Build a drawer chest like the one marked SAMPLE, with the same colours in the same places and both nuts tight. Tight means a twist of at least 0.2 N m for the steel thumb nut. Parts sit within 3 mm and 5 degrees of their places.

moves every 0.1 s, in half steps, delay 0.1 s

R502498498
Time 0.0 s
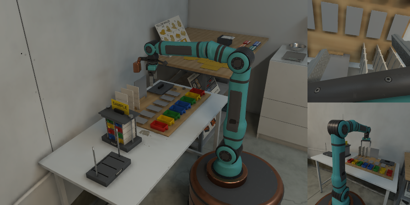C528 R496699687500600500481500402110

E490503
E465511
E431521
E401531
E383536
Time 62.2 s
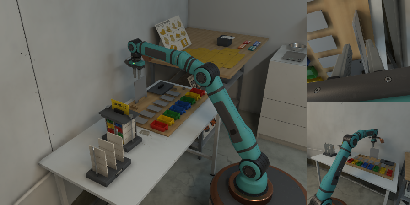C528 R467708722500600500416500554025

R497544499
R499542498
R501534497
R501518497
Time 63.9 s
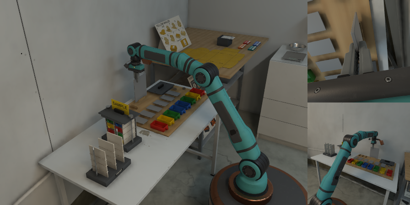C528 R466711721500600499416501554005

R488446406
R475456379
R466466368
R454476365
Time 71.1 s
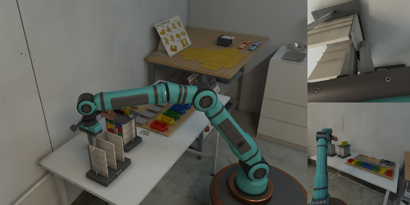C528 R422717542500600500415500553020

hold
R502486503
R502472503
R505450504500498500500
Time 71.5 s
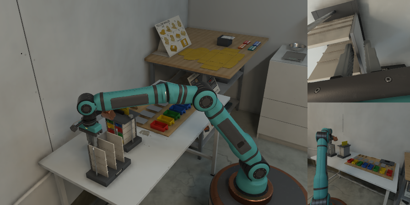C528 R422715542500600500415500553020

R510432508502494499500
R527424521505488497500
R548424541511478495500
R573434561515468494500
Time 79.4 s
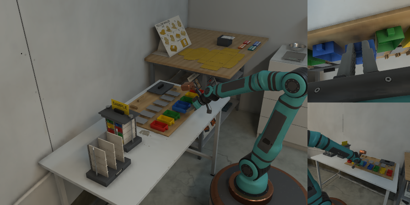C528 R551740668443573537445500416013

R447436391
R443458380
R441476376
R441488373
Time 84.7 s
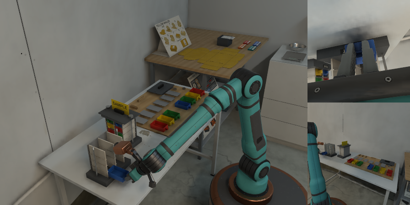C528 R463746517443574536447500415013

R426498548
R431498548
R445498537
R460496527500500500500
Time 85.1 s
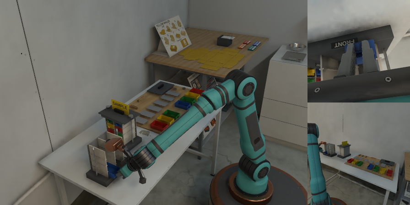C528 R451746525442573536447500415013

R474496519
R484498512
hold
R498496504500500500517
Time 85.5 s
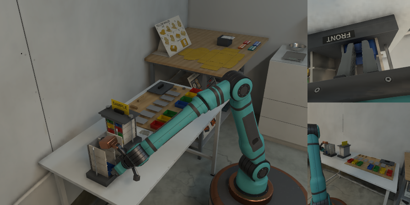C528 R446746528442573536447500415013

hold
hold
hold
hold
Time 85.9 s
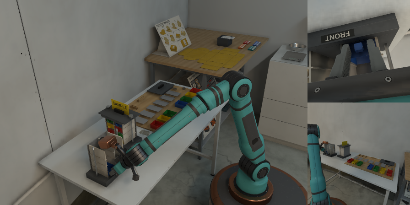C528 R446746528443574536447500415030

hold
R516494495
R533490489
R559484492
R579480505
R593478536
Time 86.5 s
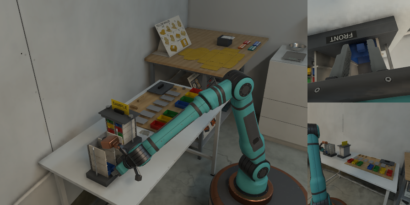C528 R452745527443573536447500415030

R598476566500500500503
R597476591
R591480604
R583482611500502500500
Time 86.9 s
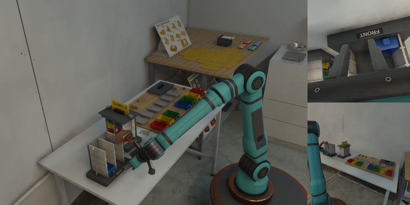C528 R468741538442573536447500415033

R578482614
R574482619
R571482621
R569484622
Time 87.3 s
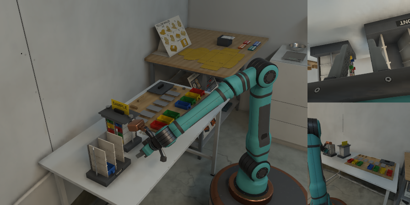C528 R481739557442573536447500415033

R568486623
R568486623
R568488623
R568490620
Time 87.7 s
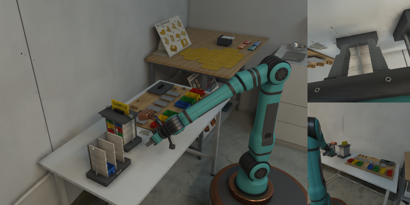C528 R492737578442573536447500415033

R571496621
R574500619
R576504617
R574504617
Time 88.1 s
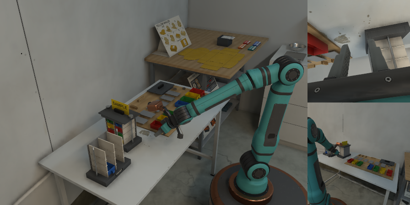C528 R504736599442573536447499415033

R573504620
R573502620
R573502620
R572504618
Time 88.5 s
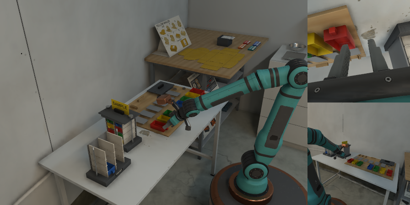C528 R516737619442573536447499415033

R568506616
R557512601503504501500
R542518582
R521526553502502499500
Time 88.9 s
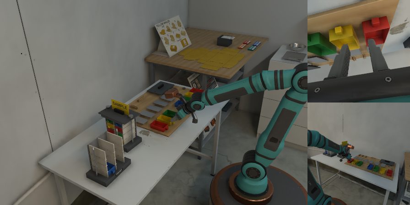C528 R527739638442573536446499416033

R507530529
R500522512
hold
R503500501
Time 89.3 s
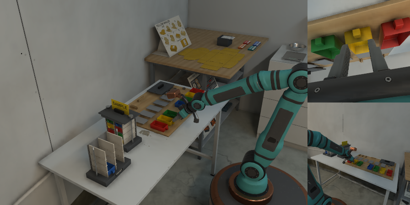C528 R529744643443573537446500416033

hold
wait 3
R501500497
hold
hold
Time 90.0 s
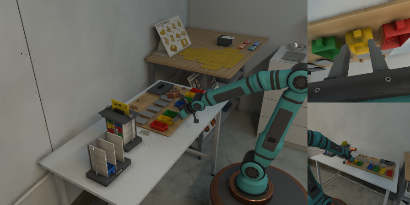C528 R529744643443573537446500416033

hold
R497512502
R493526504
R490538507
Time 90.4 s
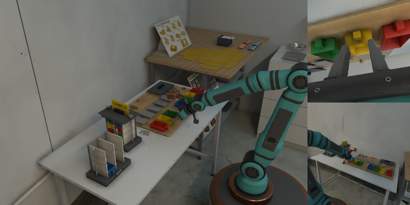C528 R528746643443573537446500416033

R490538507
R493524504
R497512502
hold
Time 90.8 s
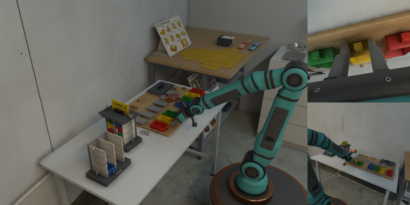C528 R526751644443573537446500416033

hold
hold
R502498499500500500467
hold
hold
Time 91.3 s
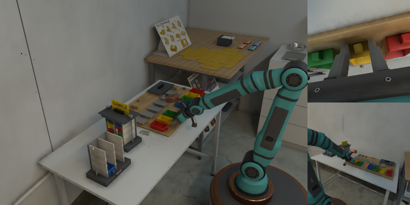C528 R526752644443573537446500416016

hold
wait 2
R502480499
R501462494
R498432482
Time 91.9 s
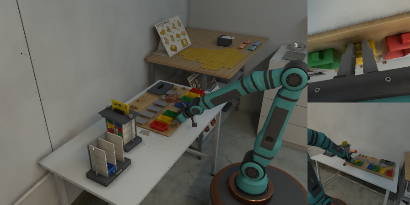C528 R526750644443573537446500416013

R492416462
R486416430
R480430403499500503500
R473452381
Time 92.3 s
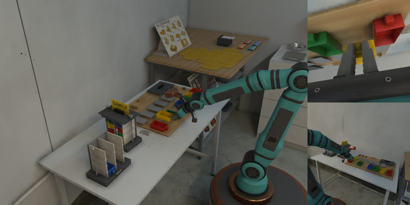C528 R525738637443573537446500416013

R467472371
R461486368
R458498367497498499500
R454504368
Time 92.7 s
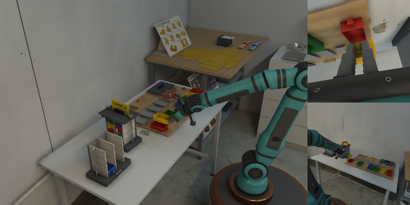C528 R519733615443573538445500416013

R450510368
R448512369499498498500
R448514369
R448514369
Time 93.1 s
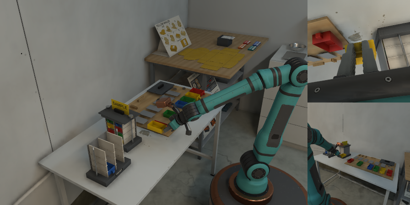C528 R510734593443573537446500416013

R449514369497498499500
R449514369
R452514369
R452516369
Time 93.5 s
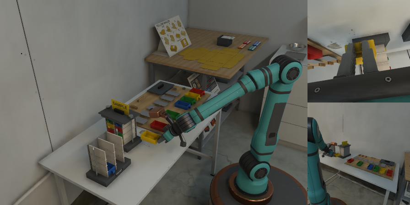C528 R502736571443574537446500416013

R452514369
R450516370499498498500
R450516370
R447516372
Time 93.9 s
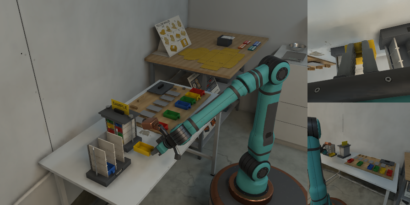C528 R493739548443574536446500416013

R444516379497498499500
R445518402
R449518431
R455516469
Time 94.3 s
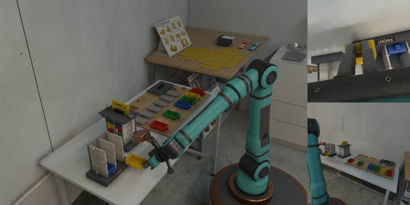C528 R484742529444575536447500415013

R464512495
R476508508
R491502508500500500500
hold
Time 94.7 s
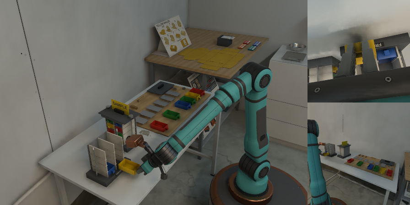C528 R477745527443575535447500415013

hold
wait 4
R502496503
hold
hold
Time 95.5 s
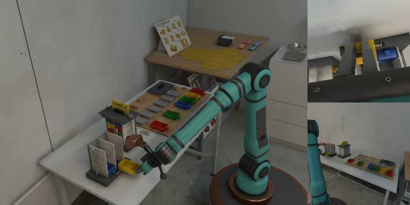C528 R477745527444575535447500415013

hold
R501502502
R498506504
R487506510
R481502514
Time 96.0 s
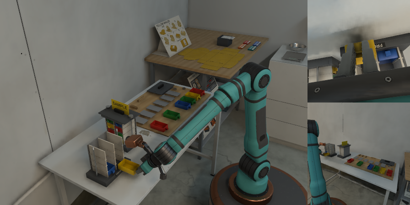C528 R477746528444575535447500415013

R484498512
hold
hold
hold
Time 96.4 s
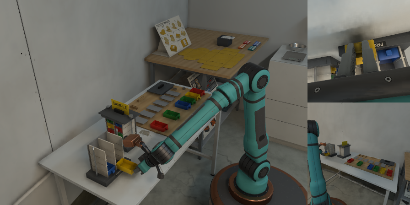C528 R474746529444575535447500415013

R488498507500500500500
R473500517501500502500
R450500534
R434498546501500502500
R426498551
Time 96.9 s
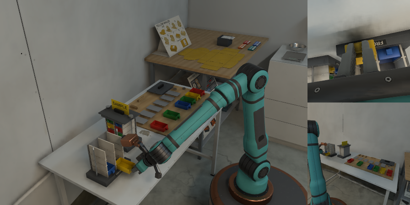C528 R469746532443574536447500415013

R430498546
R445498537
R460498527
R476498518
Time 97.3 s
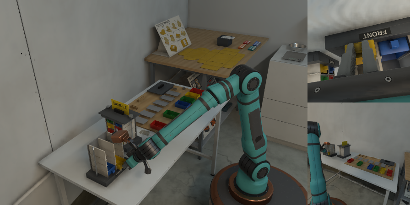C528 R457746540443574536447500415013

R484496512
hold
R498498504500500500517
R501498502
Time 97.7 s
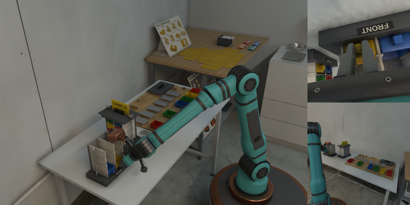C528 R454746542443574536447500415013

hold
hold
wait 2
R513494494
R528490492
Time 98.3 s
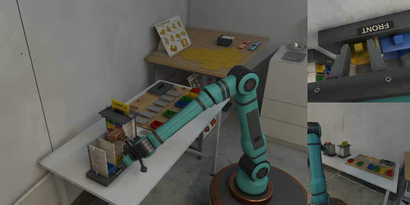C528 R454746542443574536447500415030

R549484503
R561478526
R570472563497500499500
R572470592498500497540
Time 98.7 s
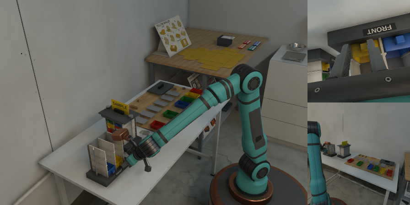C528 R462744543443574536447500415030

R569468615498500497540
R565468622498500497540
R560470627499502498526
R557472630499502498500
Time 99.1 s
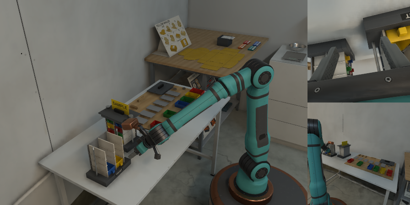C528 R473739562444575535447500415090

R553474630
R551474631498500497500
R550476632
R548476633
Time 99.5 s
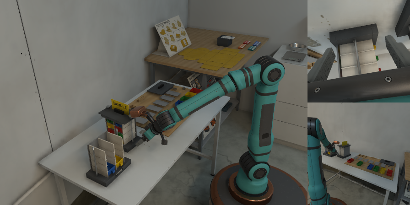C528 R482735584445576534447499415090

R547478633501502497500
R547478633501502497500
R546480634
R543482636499500498500
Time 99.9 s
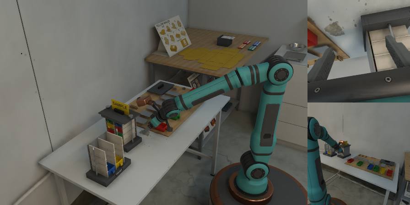C528 R490732607446578533447500415090

R541486637
R538490636500502496500
R536494638
R532500638501502497500
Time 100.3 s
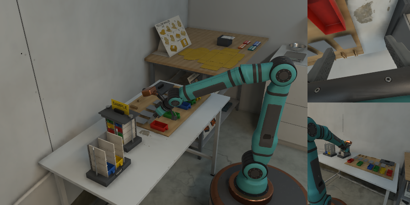C528 R497730630448579532447499415090

R526506639499500498500
R520510641
R516514641500500496500
R513514641
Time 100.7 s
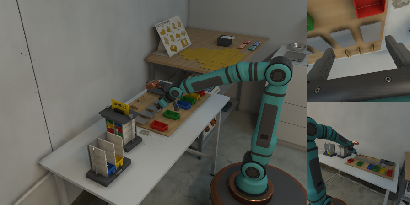C528 R501731654448580531447499415090

R511512642501502497500
R511510642501502497500
R511506642
R512504639501502497500
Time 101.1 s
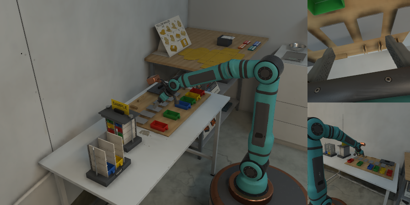C528 R503734679450581531447500415090

R513500641499502498500
R513498641498500497500
R514498641
R515498640501500497500
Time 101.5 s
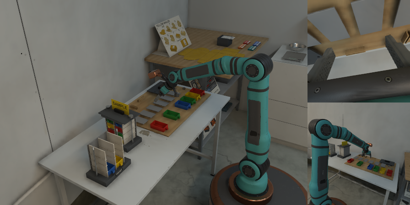C528 R505734703451582530447499415090

R516496639501502497500
R516494639
R515494640499502498500
R515494640499500498500
